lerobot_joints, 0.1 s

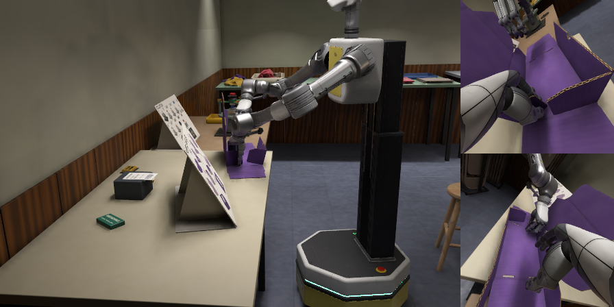R joints 31 51 -43 127 61 -59 -1, 530 -123 902, 5 9 -99, 39 91 11, 75, tips 11 6 134, 25 97 135, 7 96 135, -11 98 131. L joints 57 50 -82 105 72 -34 -9, 581 97 798, 1 0 -100, -24 97 0, 0, tips 17 -40 134, 24 -53 135, 6 -53 133, -11 -53 131. Torso joints 748. Base. Camera 694 1998 1385, -4 -96 -28, -100 5 -3
{"right_j1.pos": 31.4, "right_j2.pos": 51.3, "right_j3.pos": -43.3, "right_j4.pos": 126.5, "right_j5.pos": 60.8, "right_j6.pos": -59.0, "right_j7.pos": -1.5, "right_grip.pos": 72, "right_thumb_x.pos": 11.2, "right_thumb_y.pos": 5.7, "right_thumb_z.pos": 134.1, "right_index_x.pos": 24.6, "right_index_y.pos": 97.1, "right_index_z.pos": 135.4, "right_middle_x.pos": 6.9, "right_middle_y.pos": 96.5, "right_middle_z.pos": 135.3, "right_ring_x.pos": -11.1, "right_ring_y.pos": 97.5, "right_ring_z.pos": 131.4, "left_j1.pos": 57.4, "left_j2.pos": 50.0, "left_j3.pos": -82.4, "left_j4.pos": 105.2, "left_j5.pos": 72.2, "left_j6.pos": -33.8, "left_j7.pos": -9.3, "left_grip.pos": 0, "left_thumb_x.pos": 16.8, "left_thumb_y.pos": -40.0, "left_thumb_z.pos": 133.8, "left_index_x.pos": 24.4, "left_index_y.pos": -53.1, "left_index_z.pos": 135.4, "left_middle_x.pos": 6.4, "left_middle_y.pos": -53.3, "left_middle_z.pos": 133.3, "left_ring_x.pos": -11.2, "left_ring_y.pos": -52.7, "left_ring_z.pos": 131.3, "t1.pos": 748.2, "forward.pos": 0.0, "left.pos": 0.0, "turn_left.pos": 0.0}

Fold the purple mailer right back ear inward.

{"right_j1.pos": 22.0, "right_j2.pos": 57.0, "right_j3.pos": -37.1, "right_j4.pos": 132.1, "right_j5.pos": 56.8, "right_j6.pos": -53.9, "right_j7.pos": 3.8, "right_grip.pos": 72, "right_thumb_x.pos": 11.2, "right_thumb_y.pos": 6.0, "right_thumb_z.pos": 134.1, "right_index_x.pos": 24.6, "right_index_y.pos": 97.3, "right_index_z.pos": 135.4, "right_middle_x.pos": 6.8, "right_middle_y.pos": 95.8, "right_middle_z.pos": 135.6, "right_ring_x.pos": -11.1, "right_ring_y.pos": 98.0, "right_ring_z.pos": 131.4, "left_j1.pos": 56.6, "left_j2.pos": 49.2, "left_j3.pos": -82.8, "left_j4.pos": 103.5, "left_j5.pos": 72.7, "left_j6.pos": -32.9, "left_j7.pos": -10.5, "left_grip.pos": 0, "left_thumb_x.pos": 20.6, "left_thumb_y.pos": -71.8, "left_thumb_z.pos": 119.3, "left_index_x.pos": 19.9, "left_index_y.pos": -35.4, "left_index_z.pos": 126.8, "left_middle_x.pos": 5.5, "left_middle_y.pos": -47.4, "left_middle_z.pos": 130.7, "left_ring_x.pos": -11.0, "left_ring_y.pos": -48.1, "left_ring_z.pos": 129.3, "t1.pos": 747.2, "forward.pos": 0.0, "left.pos": 0.0, "turn_left.pos": 0.0}
